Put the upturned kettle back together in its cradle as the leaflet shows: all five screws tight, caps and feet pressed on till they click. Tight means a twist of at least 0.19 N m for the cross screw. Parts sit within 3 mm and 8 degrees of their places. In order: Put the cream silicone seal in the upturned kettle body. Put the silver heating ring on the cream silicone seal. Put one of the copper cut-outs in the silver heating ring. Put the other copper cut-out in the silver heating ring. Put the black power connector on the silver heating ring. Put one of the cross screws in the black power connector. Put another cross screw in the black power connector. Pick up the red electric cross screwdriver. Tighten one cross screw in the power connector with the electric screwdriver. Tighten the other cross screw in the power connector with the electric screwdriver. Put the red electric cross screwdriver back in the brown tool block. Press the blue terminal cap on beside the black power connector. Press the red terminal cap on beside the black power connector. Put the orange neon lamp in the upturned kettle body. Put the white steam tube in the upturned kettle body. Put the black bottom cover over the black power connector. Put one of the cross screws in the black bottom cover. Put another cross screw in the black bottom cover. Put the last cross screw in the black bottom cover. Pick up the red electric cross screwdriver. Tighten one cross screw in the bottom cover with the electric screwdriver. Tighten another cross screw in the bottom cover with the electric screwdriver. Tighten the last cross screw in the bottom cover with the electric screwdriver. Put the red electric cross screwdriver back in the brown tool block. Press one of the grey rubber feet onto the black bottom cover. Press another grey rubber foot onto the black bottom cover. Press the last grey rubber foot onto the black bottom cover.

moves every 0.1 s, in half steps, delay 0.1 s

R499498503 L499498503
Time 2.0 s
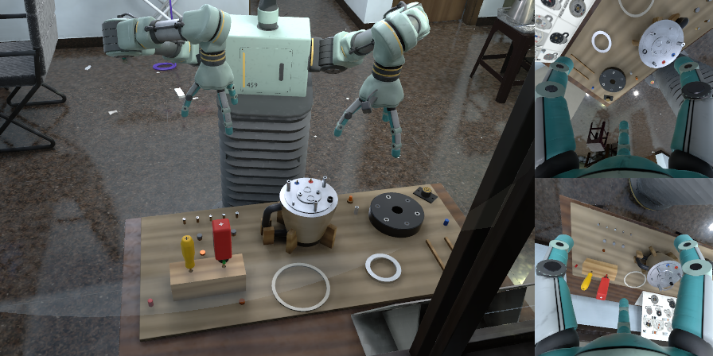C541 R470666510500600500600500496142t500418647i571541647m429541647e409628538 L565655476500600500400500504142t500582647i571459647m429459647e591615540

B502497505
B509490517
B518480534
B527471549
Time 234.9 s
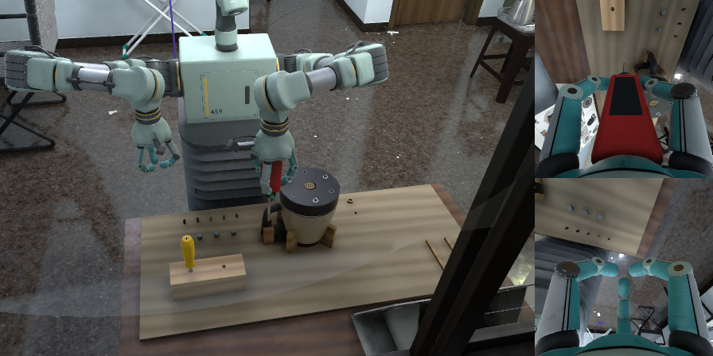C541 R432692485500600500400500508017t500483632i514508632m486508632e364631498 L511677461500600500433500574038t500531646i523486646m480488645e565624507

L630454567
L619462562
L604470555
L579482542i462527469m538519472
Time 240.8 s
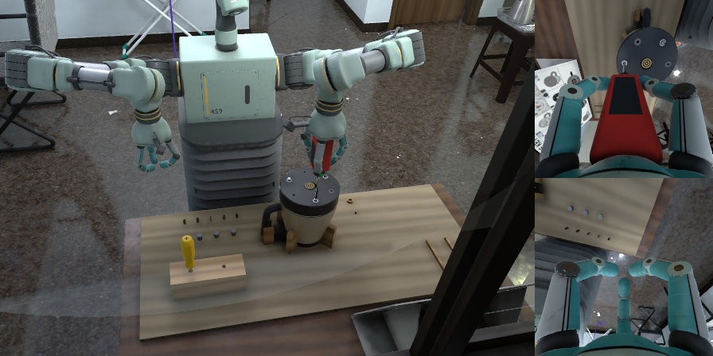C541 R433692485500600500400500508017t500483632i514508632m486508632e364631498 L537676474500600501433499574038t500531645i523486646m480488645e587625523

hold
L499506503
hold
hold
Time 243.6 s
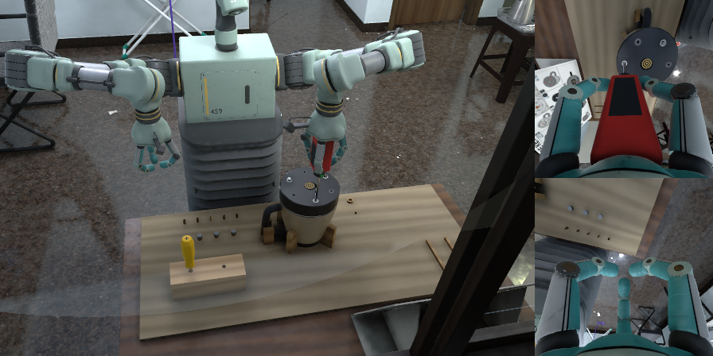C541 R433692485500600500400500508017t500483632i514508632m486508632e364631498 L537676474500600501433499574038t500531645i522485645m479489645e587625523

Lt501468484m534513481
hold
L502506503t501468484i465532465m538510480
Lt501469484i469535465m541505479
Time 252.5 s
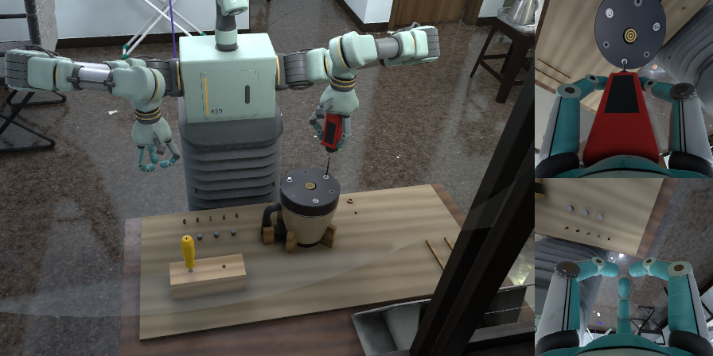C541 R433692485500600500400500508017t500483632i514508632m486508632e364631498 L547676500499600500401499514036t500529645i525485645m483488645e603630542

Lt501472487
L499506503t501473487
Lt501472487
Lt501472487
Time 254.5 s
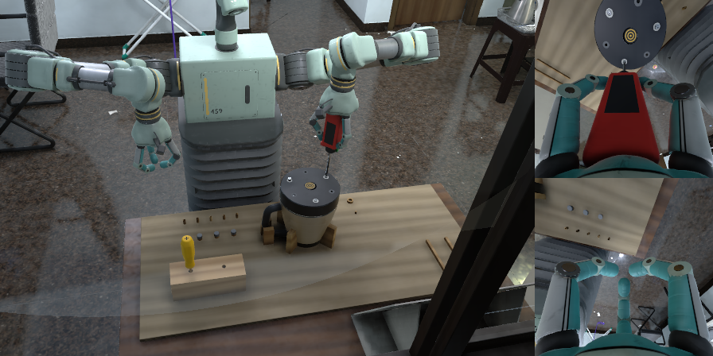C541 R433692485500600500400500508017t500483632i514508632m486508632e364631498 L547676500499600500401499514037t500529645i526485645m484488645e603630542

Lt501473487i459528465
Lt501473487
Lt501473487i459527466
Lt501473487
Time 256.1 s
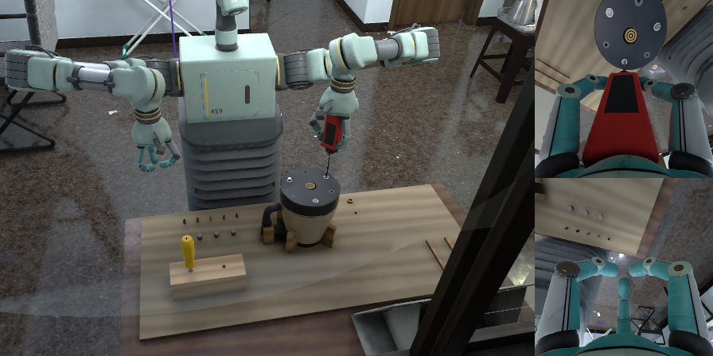C541 R433692485500600500400500508017t500483632i514508632m486508632e364631498 L547677500499600500401499513037t500529645i525485645m483488645e603630542

Lt501473487
Lt501473487i459529464
Lt501473488i459530463m531506484
Lt501473488i461532463m533505483
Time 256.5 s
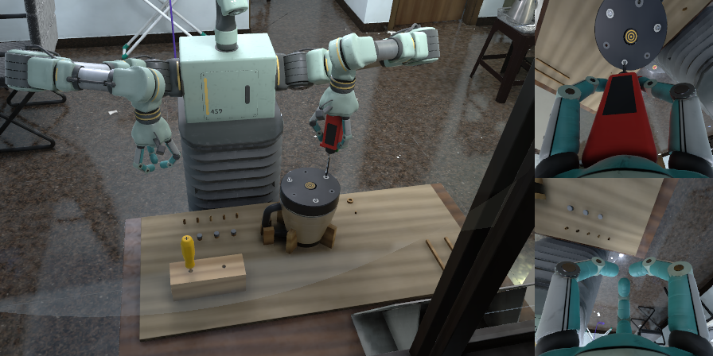C541 R433692485500600500400500508017t500483632i514508632m486508632e364631498 L547677500499600500401499512036t500529645i521482645m479491645e603630542

Lt501473487i464534462m536502482
Lt501473487i468536463m539499482
L500504504t501473487i470538464m540496482
hold
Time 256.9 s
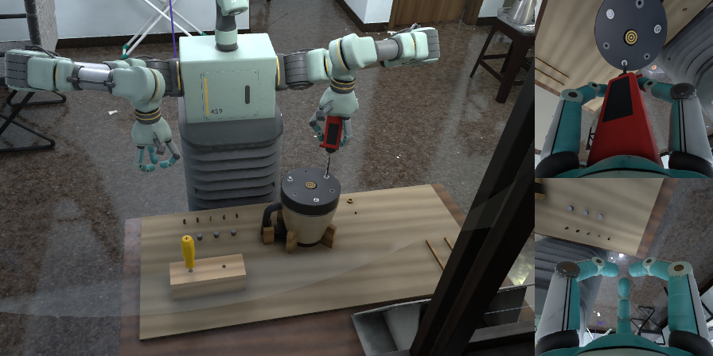C541 R433692485500600500400500508017t500483632i514508632m486508632e364631498 L547677500499600500401499512037t500529645i515479644m476494646e603630542

Lt501473487i471538466m540496482
hold
L500504504500502500500t501472487i472539466m539496482
L502502506500492500500
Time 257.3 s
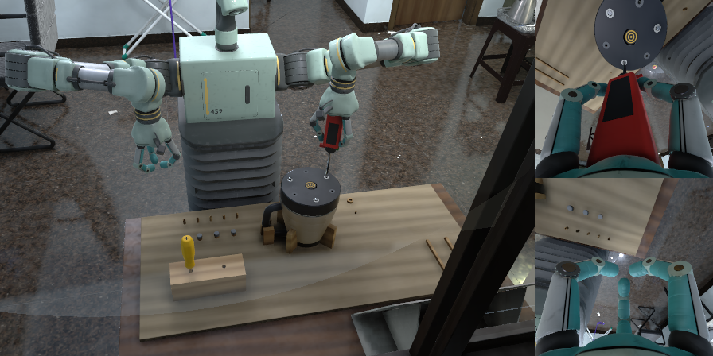C541 R433692485500600500400500508017t500483632i514508632m486508632e364631498 L547677500499600500401499512036t500529645i516480644m477493646e603630542

L503498508500480500500
L503498508498470501500
L500498507498464501500t501472486i471539466m538497481
L499498506498462501500
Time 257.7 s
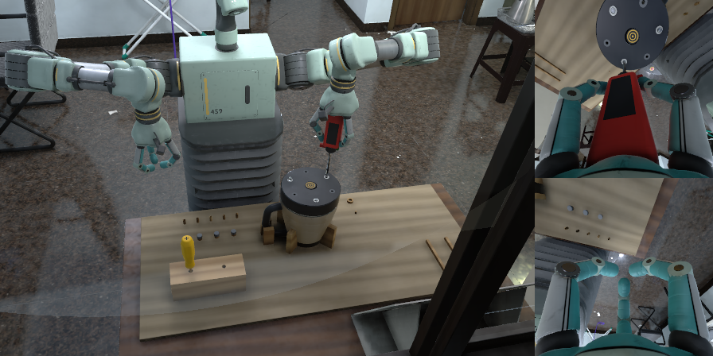C541 R433692485500600500400500508017t500483632i514508632m486508632e364631498 L547677500499600500400499500036t500529645i520482644m480490646e603631542

L499498506500462500500t501471486i467537466m534500482
L498496504500474500500
L499494503t501471486i463534467m530502484
L499492503
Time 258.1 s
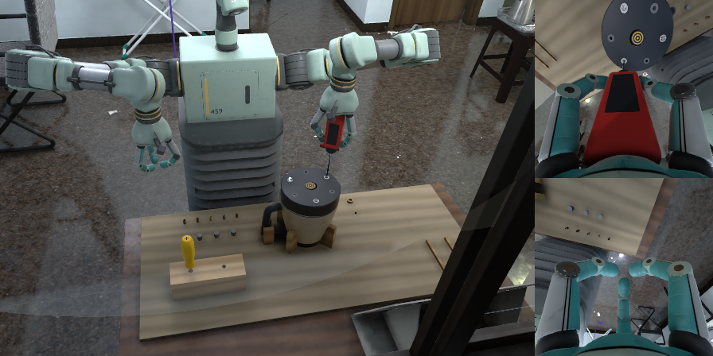C541 R433692485500600500400500508017t500483632i514508632m486508632e364631498 L547677501498600500402498481036t500529645i527486645m486487645e603631542

L499488503t501471486m526503485
L499488503500500500500
hold
hold
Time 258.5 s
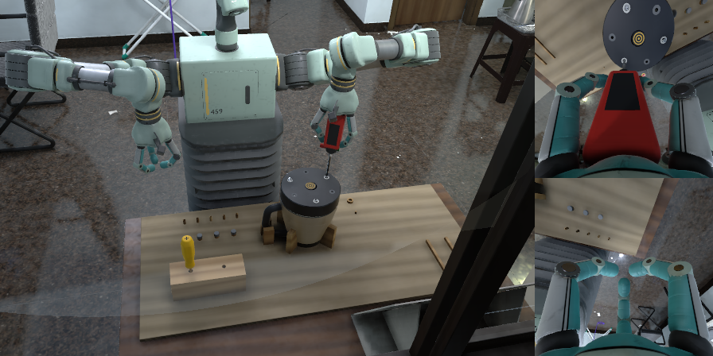C541 R433692485500600500400500508017t500483632i514508632m486508632e364631498 L547676501498600500402498479036t500529645i528487646m486487645e603631542

Lt501471486i460531466m525504486
hold
Lt501471486
Lt501471486
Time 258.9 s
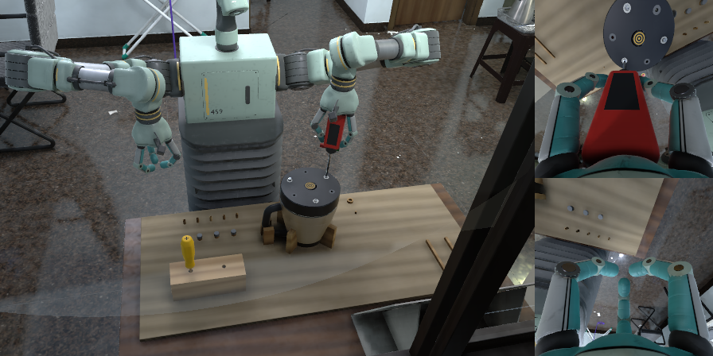C541 R433692485500600500400500508017t500483632i514508632m486508632e364631498 L547676501498600500402498479036t500529645i528487646m487487645e603631542

L498494504499496498500t501471486
L498496504499486498500t501471486m524505486
L498498504499476498500t501471486i459530466
L498498504500472500500t501471486
L498498504500474500500t501471486
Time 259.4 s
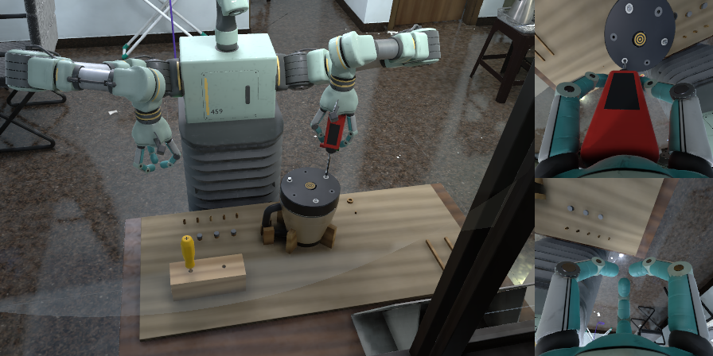C541 R433691485500600500400500508017t500483632i514508632m486508632e364631498 L547676501499600499405499470036t500529645i529487646m487486645e603631542

Lt501472486m523506487
L499496503t501472486m523507487
L499492503t501471486
L499490503t501471486i458529465
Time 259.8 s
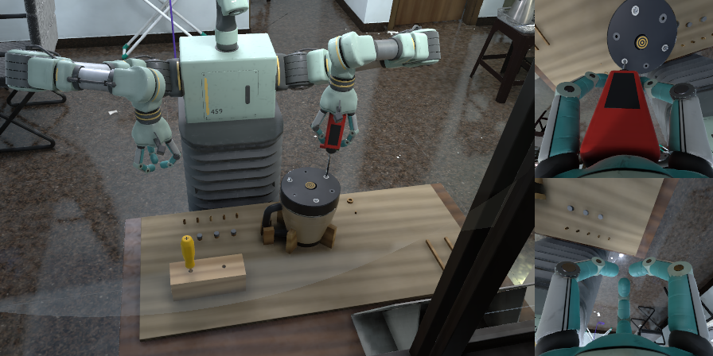C541 R433692485500600500400500508017t500483632i514508632m486508632e364631498 L547676501499600499407499463036t500529645i529487646m487487645e603631542

L499490503t501471486
Lt501471486m523508486
Lt501471486i458528465
Lt501471486
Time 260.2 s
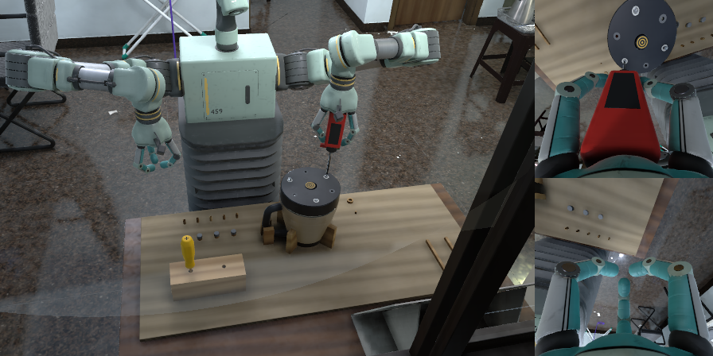C541 R433692485500600500400500508017t500483632i514508632m486508632e364631498 L547676501499600499407499463036t500529645i529487646m487487645e603631542

Lt501471486
Lt501472486
L498486504t501472486i457528465m522509486
L497468502t501471486
L477456501t501471486
L445452495499500498500t501471486
L411460490501500497500t501471486i457527465
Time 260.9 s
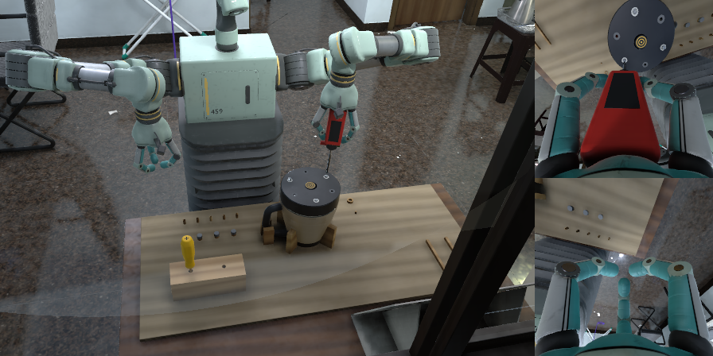C541 R433692485500600500400500508017t500483632i514508632m486508632e364631498 L546672501499600499407499463036t500529645i528487646m487487645e601628541

L387472486t501471486
L385488487501500497500t501472486
L396500490t501472486m523509486
L420510494499500498500t501472486
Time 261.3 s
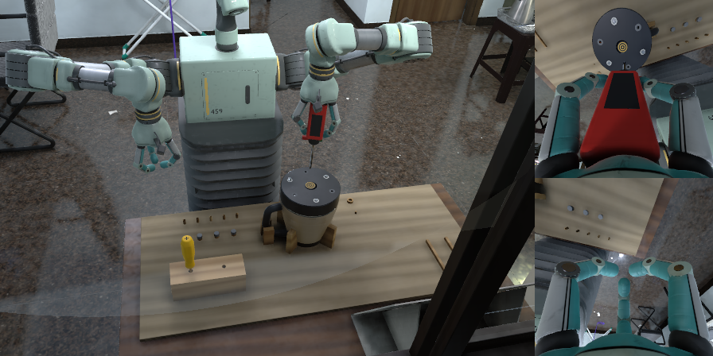C541 R433692485500600500400500508017t500483632i514508632m486508632e364631498 L530668498501600500407501463036t500529645i528486646m487487645e589622529

L446516496t501472486
L469514500t501472486m523510486
L485508502t501472486
Lt502472486
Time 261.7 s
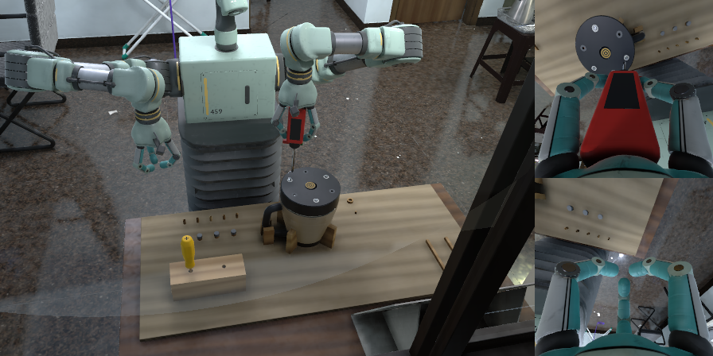C541 R433692485500600500400500508017t500483632i514508632m486508632e364631498 L521671497502600500407501463036t500529645i528486646m486487645e585622523

Lt502472486i457527465
Lt502472486
Lt502472486m523510486
Lt502472486i457527464
Lt502472486
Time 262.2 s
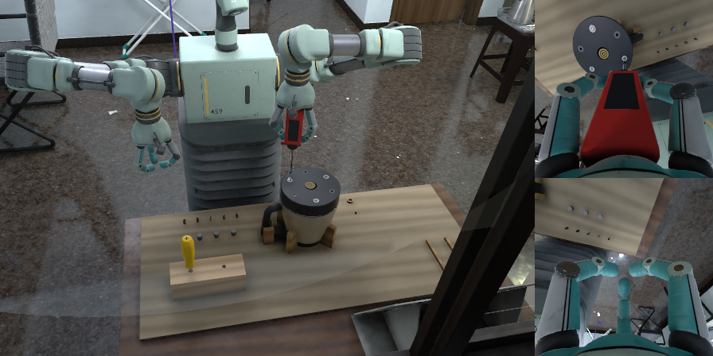C541 R433692485500600500400500508017t500483632i514508632m486508632e364631498 L520671497501600500407501463036t500529645i527486646m486488645e584622523

Lt502472486
Lt502472486
Lt502472486
Lt502472486
Lt502472486
Lt502472486m523511486
Lt502472486
Lt502472486i457527464
Lt502472486
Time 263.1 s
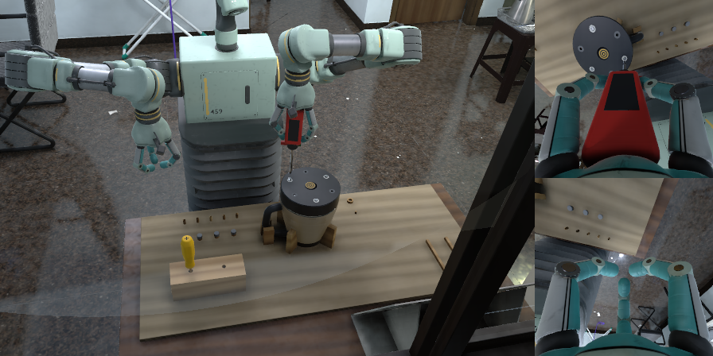C541 R433692485500600500400500508017t500483632i514508632m486508632e364631498 L520671497501600500407501463036t500529645i527486645m485488645e584622523

Lt502472486i457527463
Lt502472486
Lt502472486
Lt502472486
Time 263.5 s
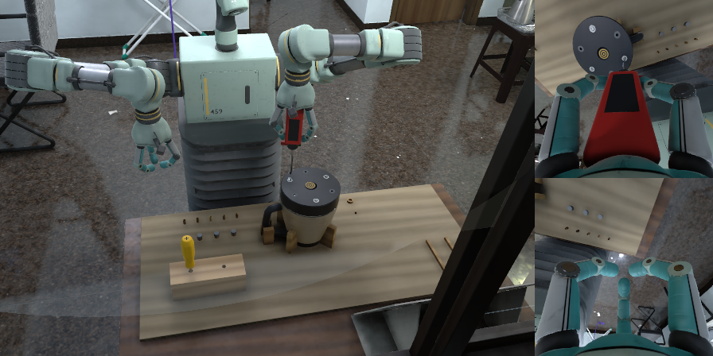C541 R433692485500600500400500508017t500483632i514508632m486508632e364631498 L520671497501600499407501463036t500529645i526485645m485488645e584622523

Lt502472486m525510485
L501506502t502472486
L501522502t502472486
L501530502t502472486
L501526502t502472486
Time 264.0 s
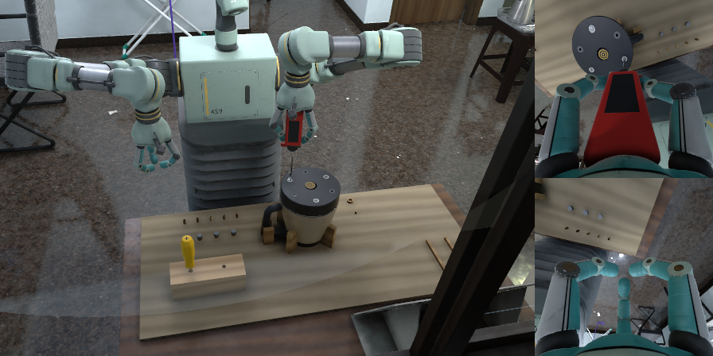C541 R433692485500600500400500508017t500483632i514508632m486508632e364631498 L520674497501600500407501463036t500529645i526485645m485488645e585624522

L501518502t501472486
L499514503t501472486
L501514502t501472486i458528464
L501510502t501472486i459528465m525509485
